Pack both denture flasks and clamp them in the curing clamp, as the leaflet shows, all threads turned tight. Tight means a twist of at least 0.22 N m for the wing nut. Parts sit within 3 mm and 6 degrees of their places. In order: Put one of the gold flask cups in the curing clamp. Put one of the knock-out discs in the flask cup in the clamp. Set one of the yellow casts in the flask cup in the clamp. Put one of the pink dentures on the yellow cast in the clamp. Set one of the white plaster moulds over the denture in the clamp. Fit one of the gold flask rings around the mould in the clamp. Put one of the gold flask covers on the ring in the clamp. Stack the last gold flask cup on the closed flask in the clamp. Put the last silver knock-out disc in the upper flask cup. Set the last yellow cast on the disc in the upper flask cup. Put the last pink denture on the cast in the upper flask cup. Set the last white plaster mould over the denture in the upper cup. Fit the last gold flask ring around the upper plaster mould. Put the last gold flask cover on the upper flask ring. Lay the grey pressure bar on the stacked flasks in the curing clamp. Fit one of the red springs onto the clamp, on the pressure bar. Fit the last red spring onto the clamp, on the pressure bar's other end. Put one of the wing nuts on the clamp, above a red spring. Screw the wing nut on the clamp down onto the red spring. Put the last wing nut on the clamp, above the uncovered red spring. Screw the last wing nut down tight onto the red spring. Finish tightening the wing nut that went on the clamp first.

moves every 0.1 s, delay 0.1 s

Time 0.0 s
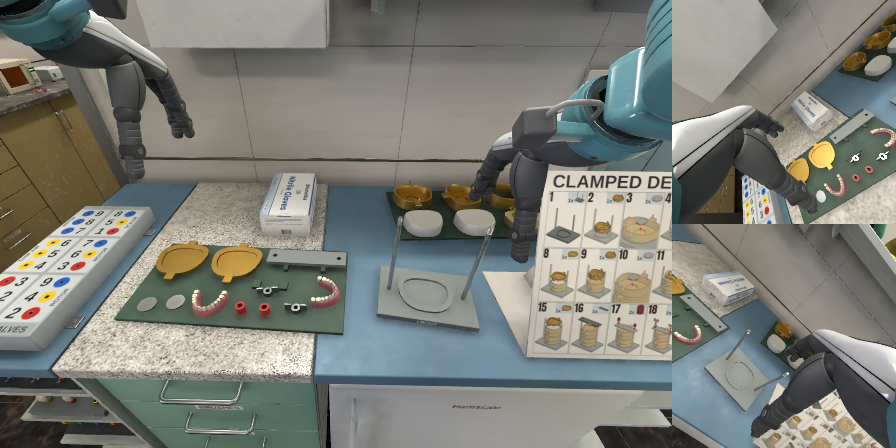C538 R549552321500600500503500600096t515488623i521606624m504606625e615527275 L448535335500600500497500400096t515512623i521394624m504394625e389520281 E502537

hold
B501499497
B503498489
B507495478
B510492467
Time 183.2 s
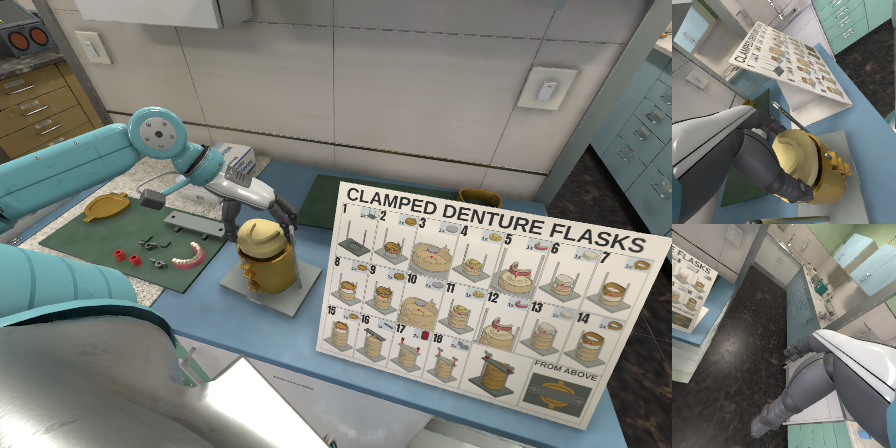C544 R622523193500600500564500577096t515488623i521606624m504606625e589528130 L466597343501600500400501492086t516503624i524402625m506402625e387556299 E540544

L500505500
L500505500
L500505500
L500504500
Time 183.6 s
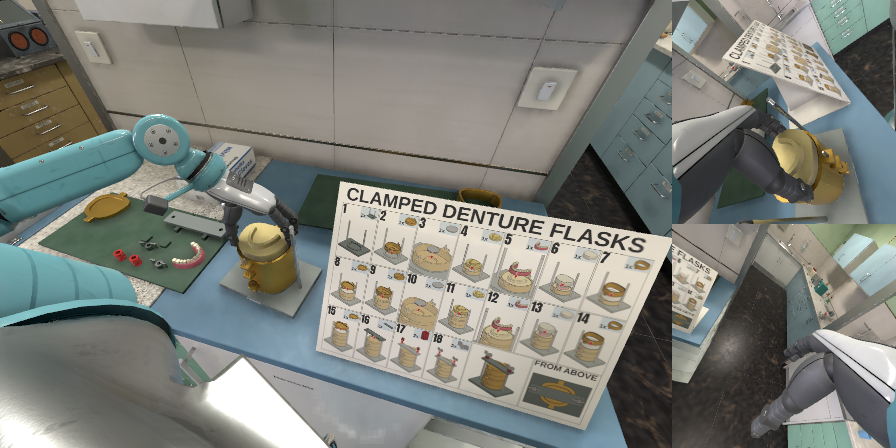C544 R622523193500600500564500577096t515488623i521606624m504606625e589528130 L466599343501600500400501492086t516503624i524402625m506402626e386556299 E540544

L500503500
L500503500t500479501
L500503500
L500500500500500500500
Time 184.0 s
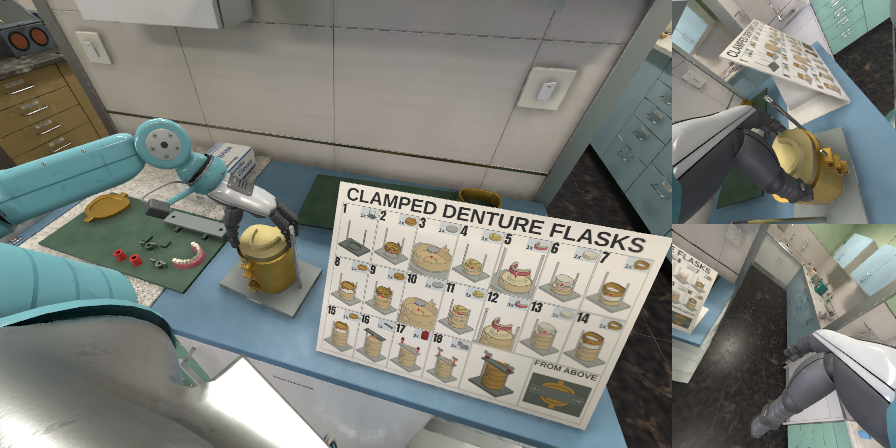C544 R622523193500600500564500577096t515488623i521606624m504606625e589528130 L466600343502600500400502492086t516503624i524402625m506402625e386556299 E540544

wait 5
Lt499482501i498509501m501509500
Lt499492501i499504501m500504500
Lt500501500i500499500m500499500
Li500499500
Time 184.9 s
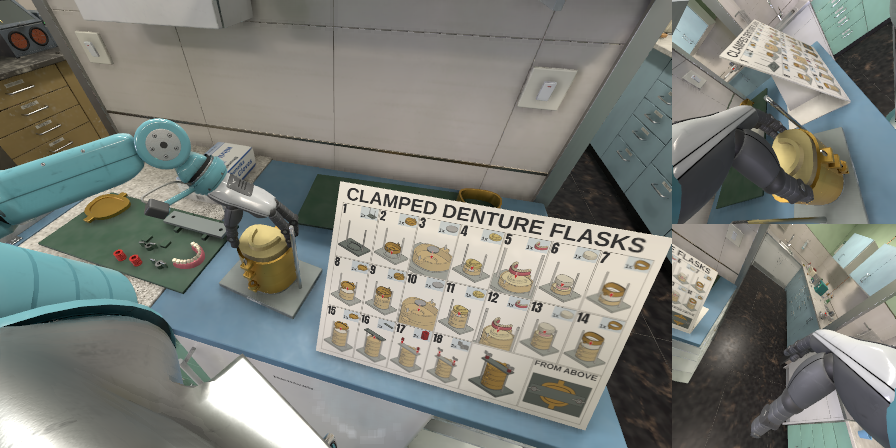C544 R622523193500600500564500577096t515488623i521606624m504606625e589528130 L466600343502600500400502492087t515503624i524402625m506402625e386556299 E540544

Lt501501500i500498500m500498500
Lt500501500i500498500m500497500
Lt500504500i500497500m500496500
Lt500504500i500497500
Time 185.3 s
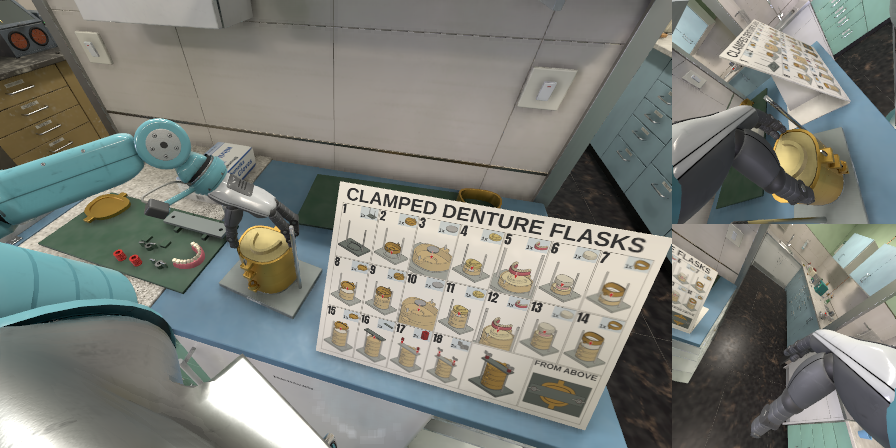C544 R622523193500600500564500577096t515488623i521606624m504606625e589528130 L466600343501600500400501492090t516505624i524400625m506400625e386556299 E540544

hold
hold
L500499500i500501500
L500494500t499500500
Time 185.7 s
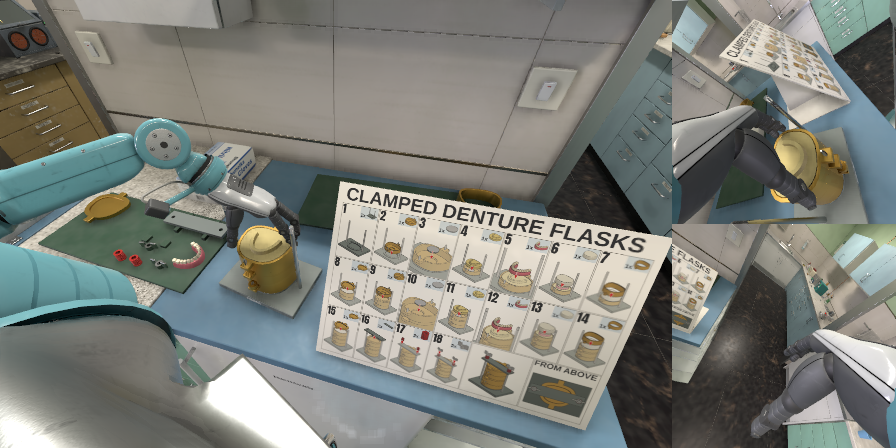C544 R622523193500600500564500577096t515488623i521606624m504606625e589528130 L466600343501600500400501492096t516509624i524396625m506397625e386556299 E540544

L500487500
L500485500
L500487500
L500492500
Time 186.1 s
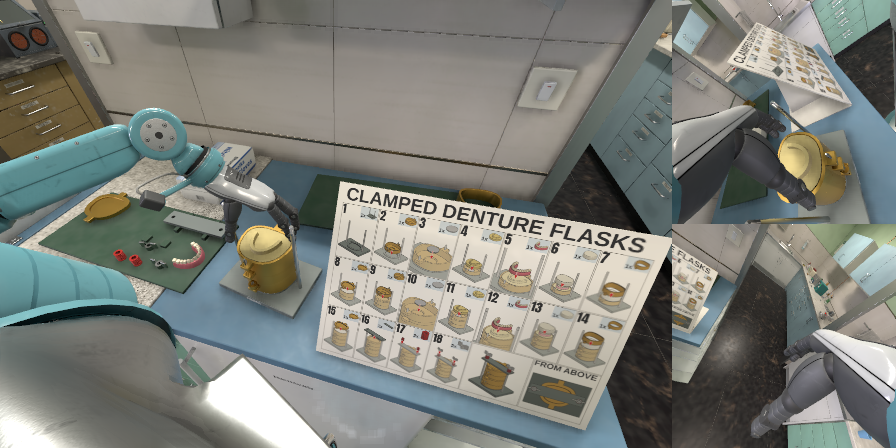C544 R622523193500600500564500577096t515488623i521606624m504606625e589528130 L466596343501600500400501492096t515509624i524397625m506397625e386556299 E540544

hold
hold
hold
hold
R500499500 L500499500e499495500
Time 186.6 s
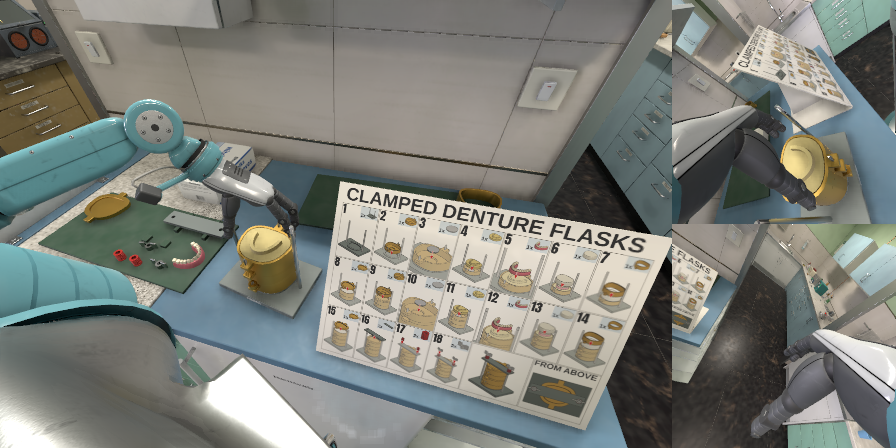C544 R622523193500600500564500577096t515488623i521606624m504606625e589528130 L466594343501600500400501493096t515509624i524397625m506397625e386556300 E540544

R500494500e497492498 L500494500e497478501
R499486499e495483496 L500487499e495460501
R499479499e495476496 L500480499e496451502
R500474499e499474499 L499474500e497453502
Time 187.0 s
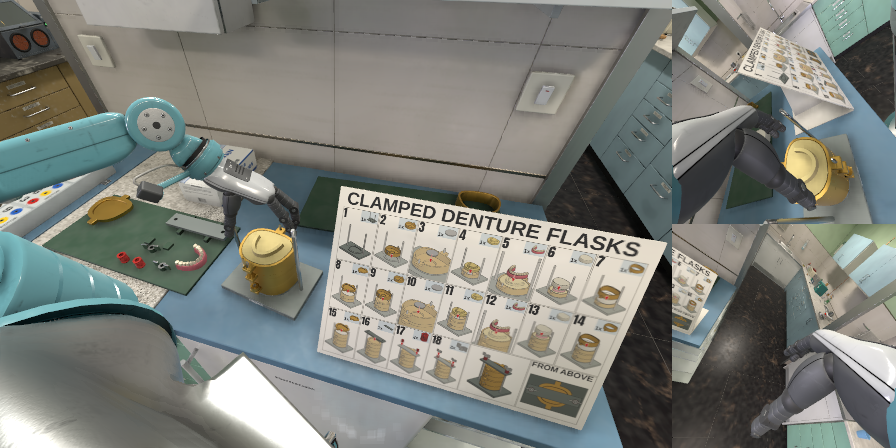C544 R622523194500600500564500577096t515488623i521606624m504606625e588528130 L467594343501600500400501492096t515509624i524397625m506397625e386551301 E540544

R500475500e500476500 L500475500e499460502
R500480501e500479499 L501480500e499468501
R500480500e499479498 L500480500e500470501
R500478500e499477499 L500478500e500468501
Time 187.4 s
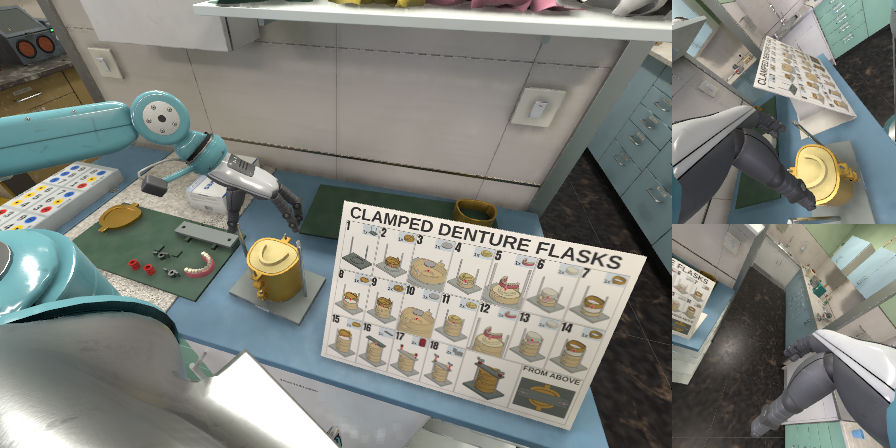C544 R624522195500600500564500577096t515488623i521606624m504606625e589527131 L468592345501600500400501492096t515509624i524397625m506397625e387542303 E540544

R500480500e499479499 L500481500e500471501
R501483500e499482498 L500483500e500474501
R501482501e499480498 L500481500e500473501
R500480501e499478498 L500480500e501469502
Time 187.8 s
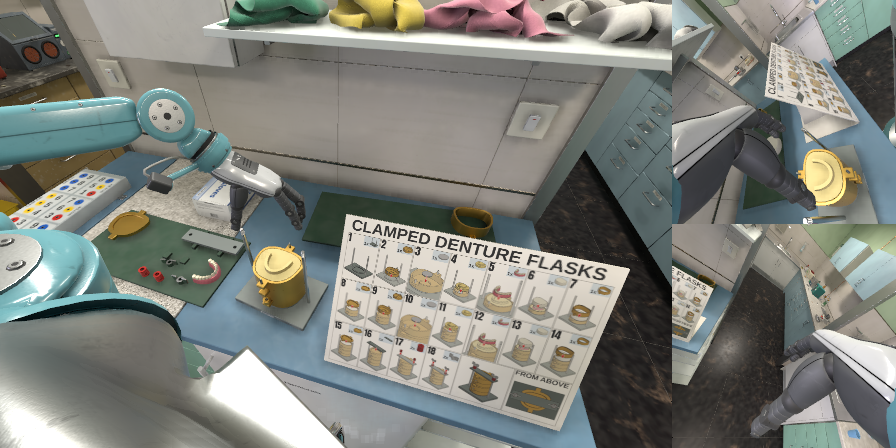C544 R625522196500600500564500577096t515488623i521606624m504606625e590526132 L469592346501600500400501493096t515509624i524397625m506397625e388538305 E540544

R500483501e497478497 L500483500e502467503
R501489501e496484496 L500490501e502473503
Le502485502
hold
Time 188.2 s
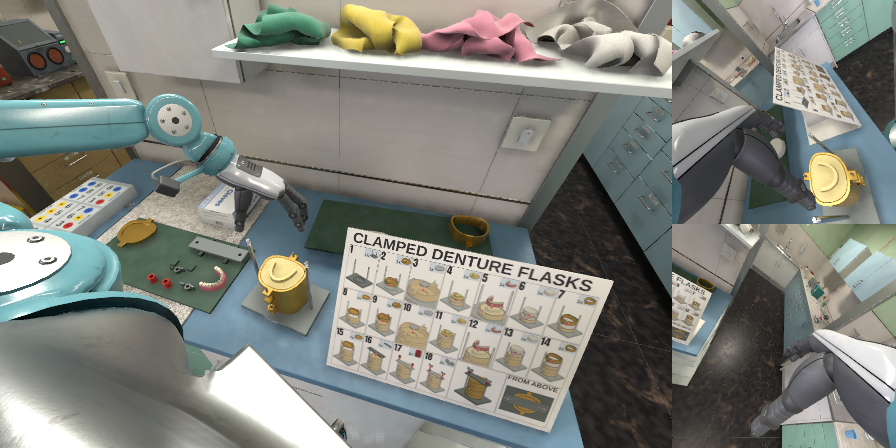C544 R626524198500600500564500577096t515488623i521606624m504606625e590526132 L470595347501600500400501492096t515509624i524397625m506397625e389534307 E540544

hold
hold
hold
L484502503500502500500t500496500i500506500m500504500
R500500500 L468504508500505500500t500490500i500512500m500510500
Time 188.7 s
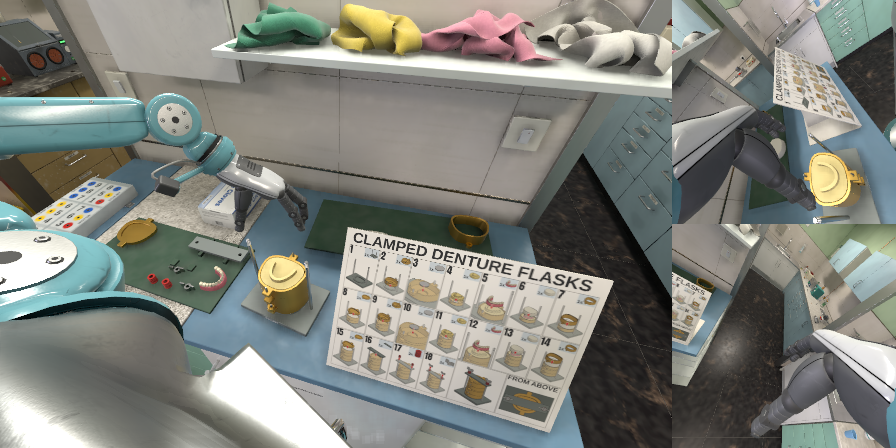C544 R626524198500600500564500577096t515488623i521606624m504606625e590525132 L470594347501600500400501492096t515509624i524397625m506397625e389532307 E540544

L454505511500507500500t500488500i500513500m500512500
L448507513500509500500t500488500i500512500m500512500
L446511513500511501500t500487500i500513500m500512500
L447515513500512501500t500487500i500513500m500512500
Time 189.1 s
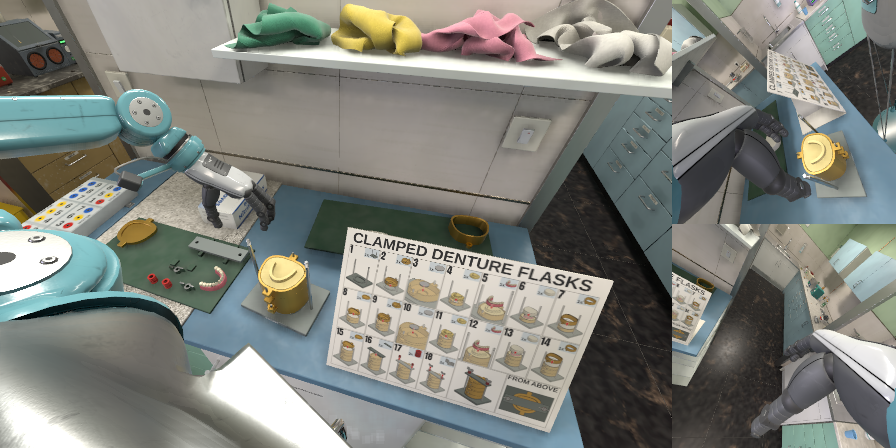C544 R626524198500600500564500577096t515488623i521606624m504606625e590525132 L453597351502600500400502502071t515497624i524412625m506409625e386532301 E540544

L452524512500512501500t500488500i500512500m500512500
L459534511500512501500t500490500i500510500m500512500
L470545508500513501500t500491500i500505500m500507500
L481552505501513501500t500498500i500503500m500505500
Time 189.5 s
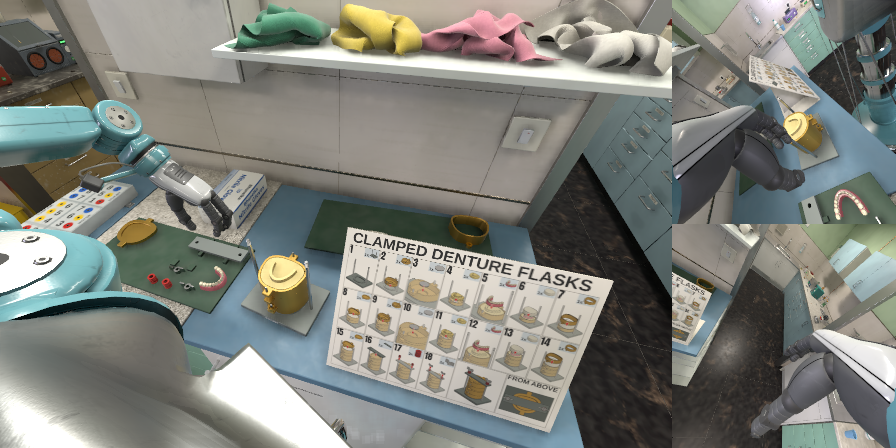C544 R626524198500600500564500577096t515488623i521606624m504606625e590525132 L432607356501600499402501519041t515482624i524427625m506425625e387535303 E540544

L491555502501512501500t500497500m500503500
L497556500501511501500t500499500m500501500
L499553500500509501500t501492499i499504500m500504499
L500548500500508501500t500499500i500501500m500501500
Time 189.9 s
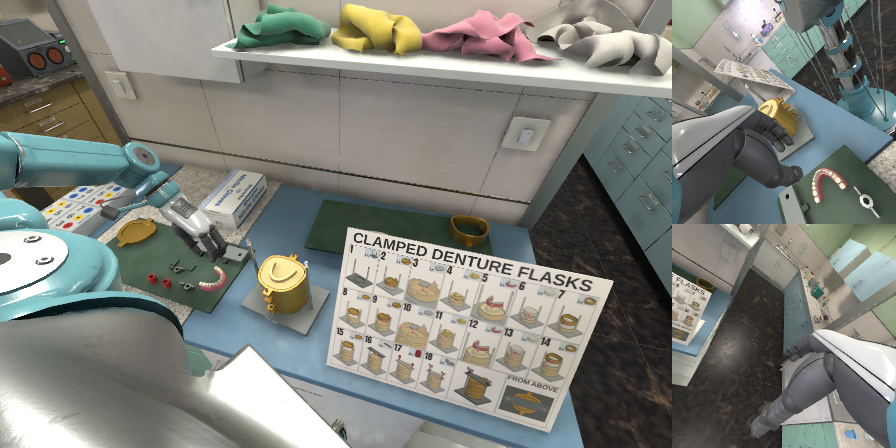C544 R626524198500600500564500577096t515488623i521606624m504606625e590525132 L427629358501600499407501536033t515478624i524430625m506430625e394541314 E540544

L500536500501506501500t500494499i500503499m500504499
L500523500t500502500i500498500m500499500
L500511500
hold
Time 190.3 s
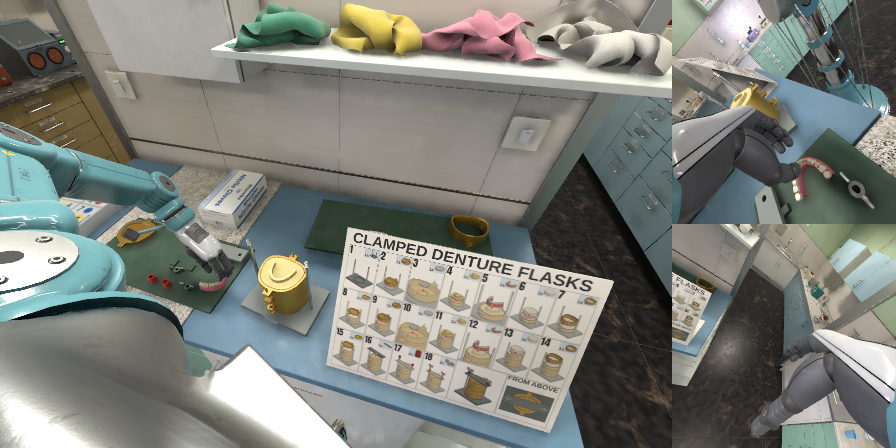C544 R626524198500600500564500577096t515488623i521606624m504606625e590525132 L427644358500600500410500544025t515473624i524433625m506432625e401547323 E540544

L500500500500500500500
hold
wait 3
L501509501500501500500
L501518502
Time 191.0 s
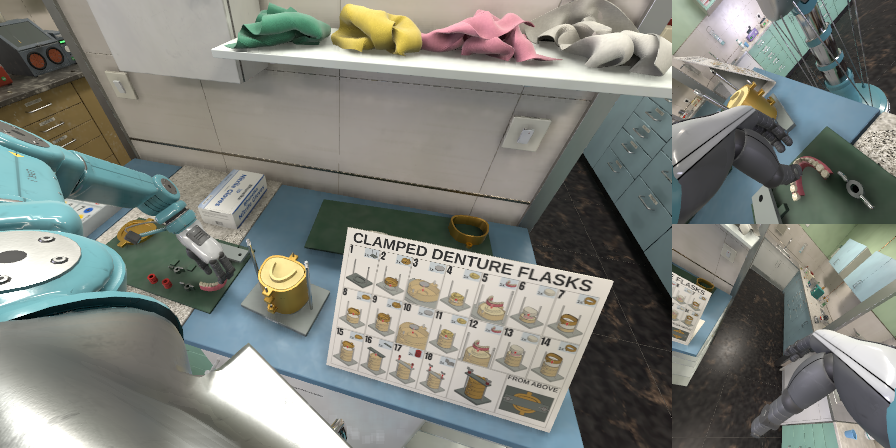C544 R626524198500600500564500577096t515488623i521606624m504606625e590525132 L427646358500600500410500544030t515476624i523431625m506431625e402548324 E540544

L501520501
L500516500
L499509500
hold
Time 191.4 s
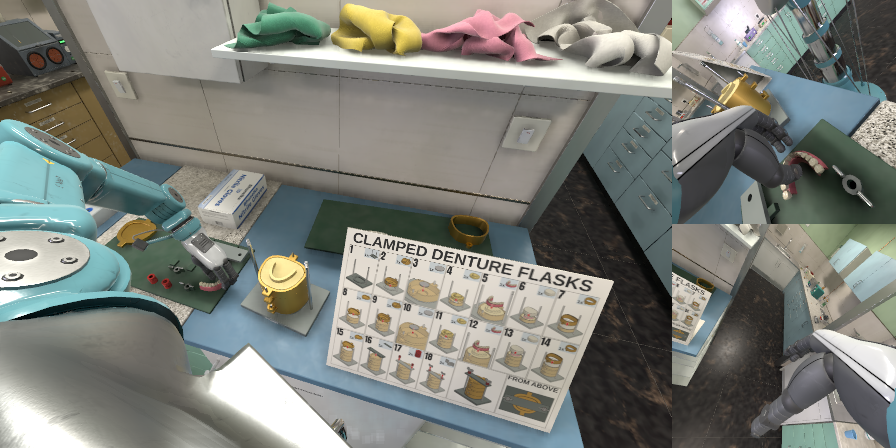C544 R626524198500600500564500577096t515488623i521606624m504606625e590525132 L427653358500600500411500545030t515476624i523431625m506431625e407552327 E540544

L500500500
hold
Lt500498500i500502500m500502500
Lt500496500i500504500m500504500
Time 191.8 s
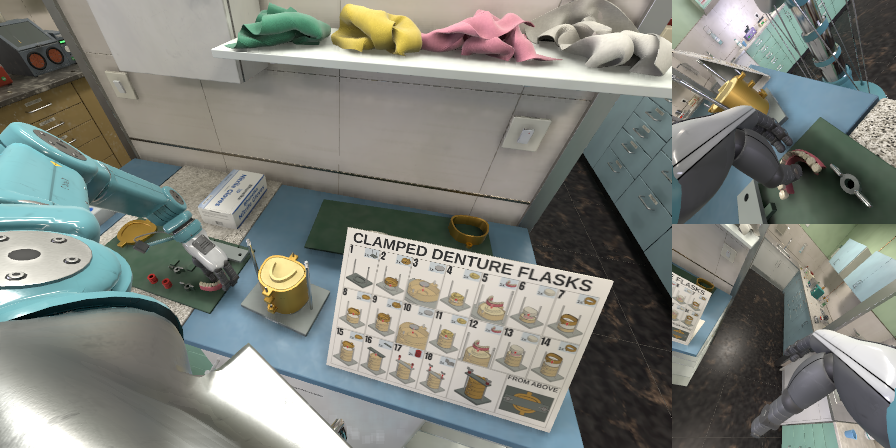C544 R626524198500600500564500577096t515488623i521606624m504606625e590525132 L427654358500600500411500545030t515476624i523431625m506431625e407553327 E540544

Li500504500
Lt500496500i500505500m500504500
Li500505500m500504500
Lt500497500i500505500m500504500
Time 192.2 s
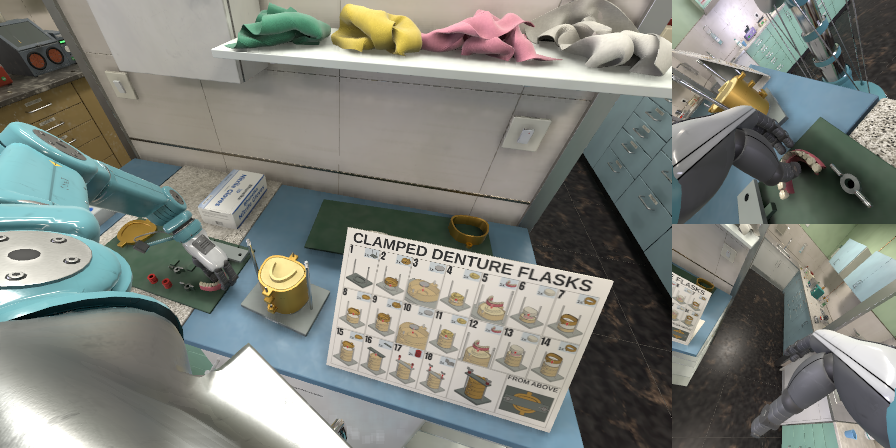C544 R626524198500600500564500577096t515488623i521606624m504606625e590525132 L427654358500600500411500545022t516472624i523435625m506435625e407553327 E540544

Lt499497500i500505500m500504500
Lt499497500i500505500m500504500
Lt500497500i500505500m500504500
Lt500496500i500505500m500504500
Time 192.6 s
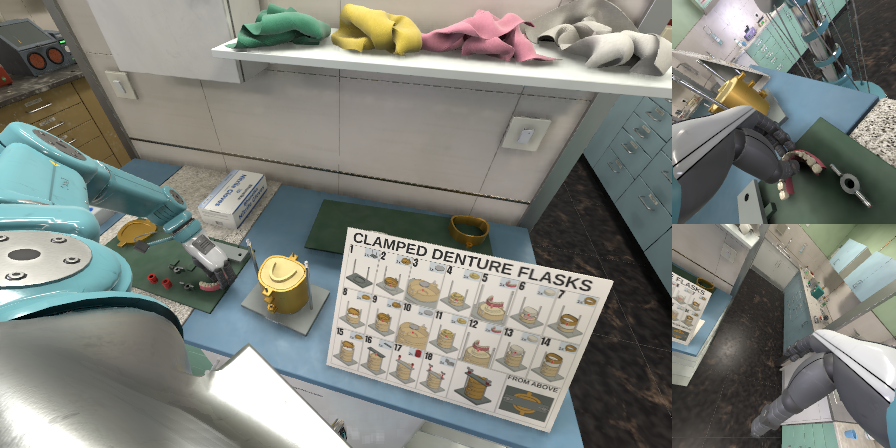C544 R626524198500600500564500577096t515488623i521606624m504606625e590525132 L427654358500600500411500545013t515468624i524441625m506440625e407553327 E540544

Lt500501500i500501500m500504500
Lm500504500
Lt500497499i500503499m500500499
Lt501491498i499505499m500500499
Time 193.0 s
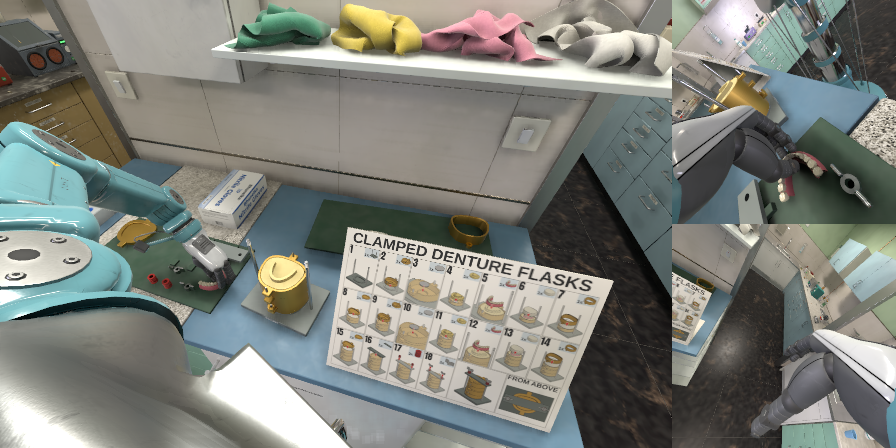C544 R626524198500600500564500577096t515488623i521606624m504606625e590525132 L427654358500600500411500545010t515469624i524444626m506444625e407553327 E540544

Lt501490498m500501499
hold
Li499505498m500503499
Lt501493498
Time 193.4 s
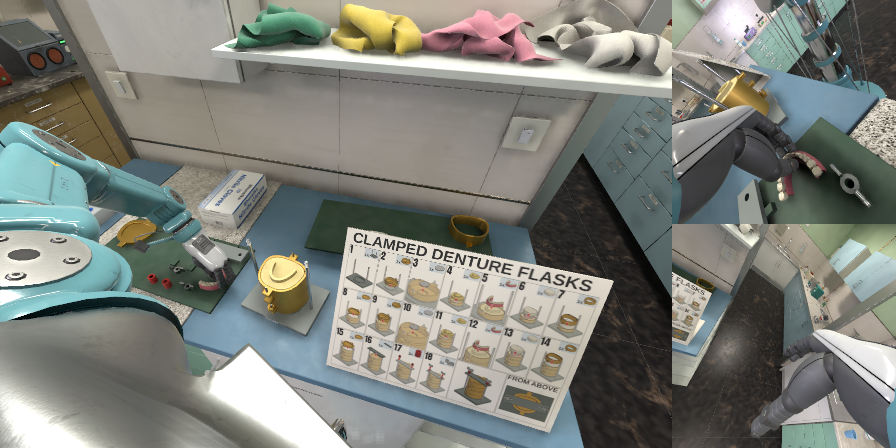C544 R626524198500600500564500577096t515488623i521606624m504606625e590525132 L427654358500600500411500545008t515467624i524444626m506443625e407553327 E540544

hold
L500499500
L500492500500501500500t501492498
L500482500500503499500
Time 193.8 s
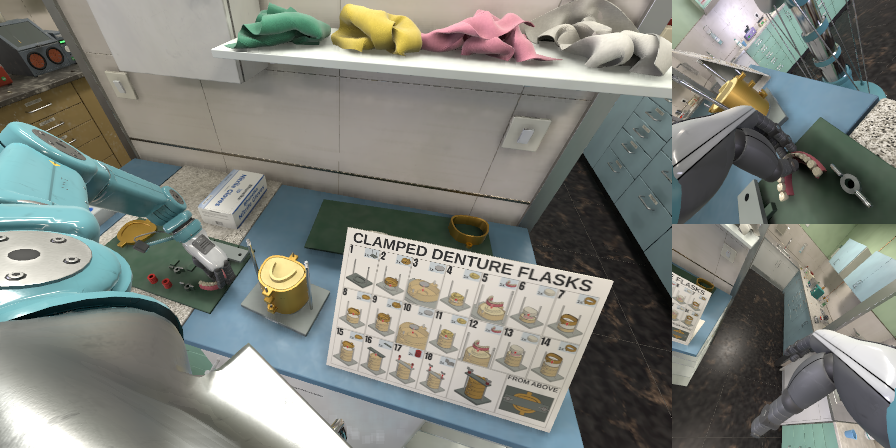C544 R626524198500600500564500577096t515488623i521606624m504606625e590525132 L427654358500600500411500545008t515467624i524445626m506444625e407552327 E540544

L502468498500512499500
L505459495500521500500t501491498i499505498
L509457490499527500500
L513461485499529500500t502490497i499506498m500504498
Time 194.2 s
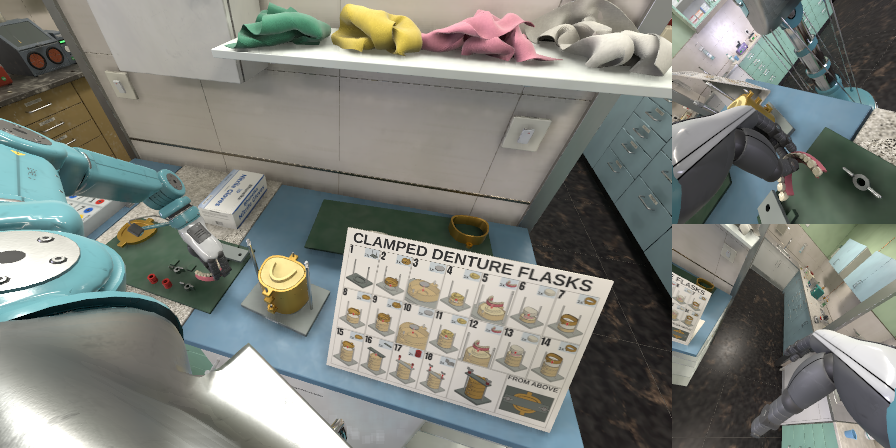C544 R626524198500600500564500577096t515488623i521606624m504606625e590525132 L428642357500600500419500559008t515467624i524445626m506443625e402547324 E540544

L517468480500530500500
L520475477500530500500
L522481474499530501500
L524486472499530500500
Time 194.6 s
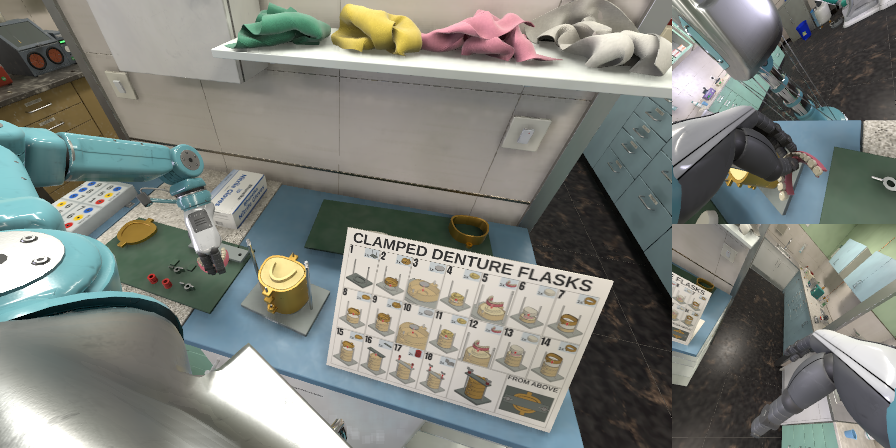C544 R626524198500600500564500577096t515488623i521606624m504606625e590525132 L435628349500600500452500588007t515466624i524445626m507444625e398543320 E540544

R500500500 L526490471499530500500
L527492471500530500500
L530492471500530500500
L533493474499530500500
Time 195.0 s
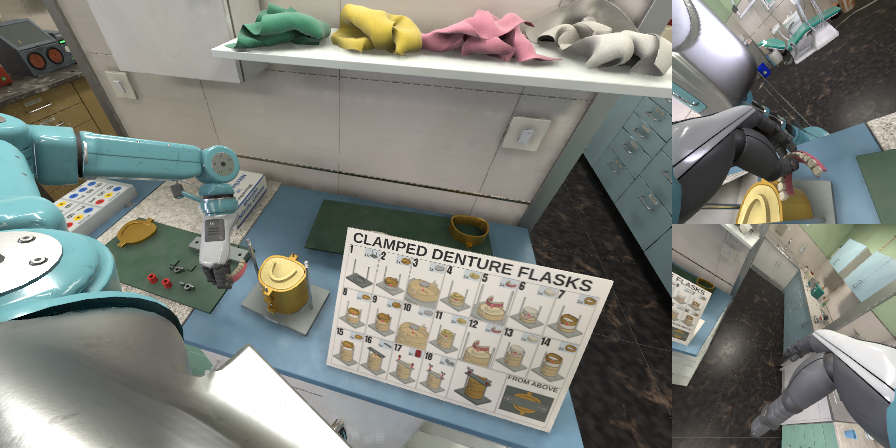C544 R626524198500600500564500577096t515488623i521606624m504606625e590525132 L445623337499600500494500600007t515466624i524445626m507444625e400543322 E540544

L537493489499529500500
L539494505499527500500
L533499522499518500500
L523504531e532504519
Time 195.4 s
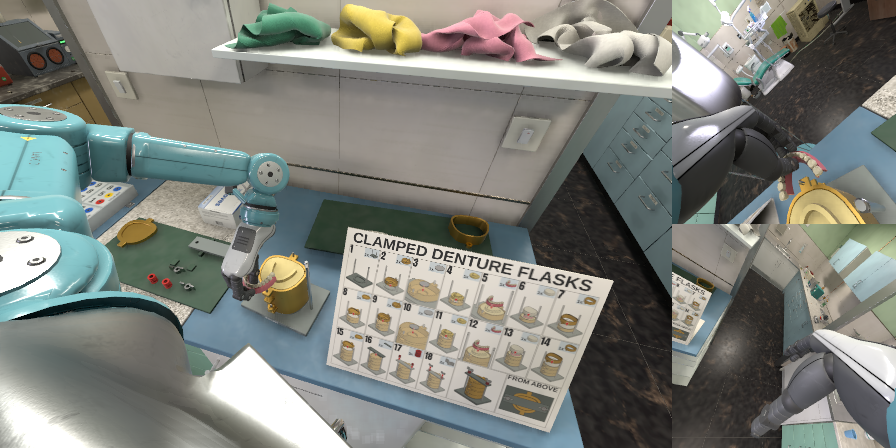C544 R626524198500600500564500577096t515488623i521606624m504606625e590525132 L460620332499600500536500593007t515466624i524445626m507444625e412547332 E540544

L512508525500502499500e520501511
L506510513e511503505
L502508504
hold
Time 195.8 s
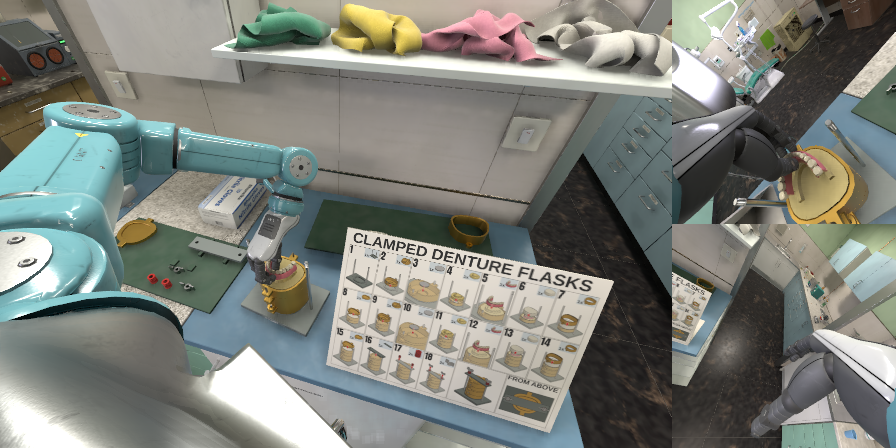C544 R626524198500600500564500577096t515488623i521606624m504606625e590525132 L467622341500600499543501590007t515466624i524445626m507444625e422549338 E540544

hold
hold
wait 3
L500501501500498501500
L499502502500496501500
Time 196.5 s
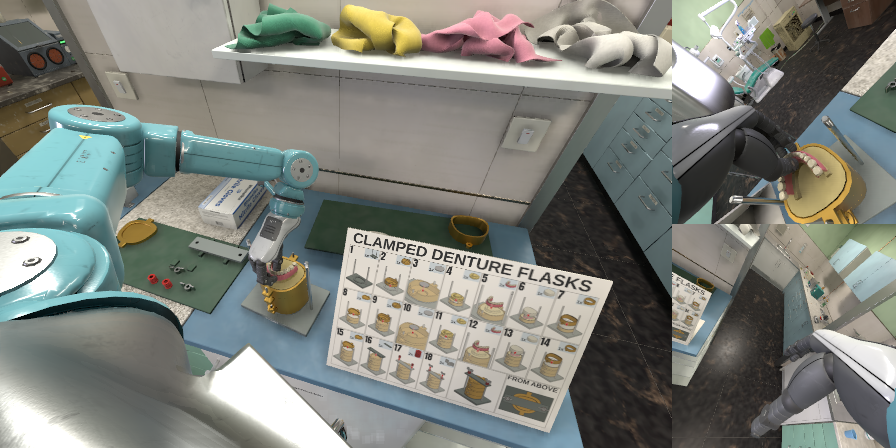C544 R626524198500600500564500577096t515488623i521606624m504606625e590525132 L467624342500600500543500590007t515466624i524445626m507444625e422550338 E540544

L499504501
L500505500501498500500i498507497m500503499
L500506500
L500506500500500500500
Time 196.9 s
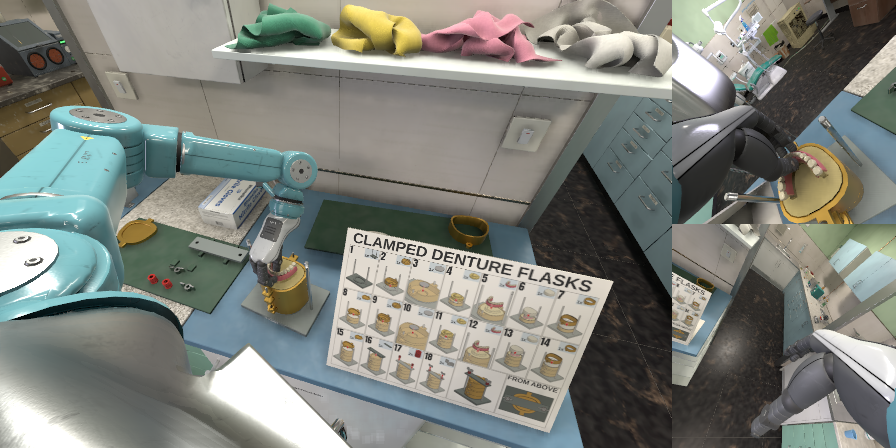C544 R626524198500600500564500577096t515488623i521606624m504606625e590525132 L467625342499600500539500592007t515466624i524445626m507444625e422550338 E540544

L500505500
L500504500
L500504500
L500504500
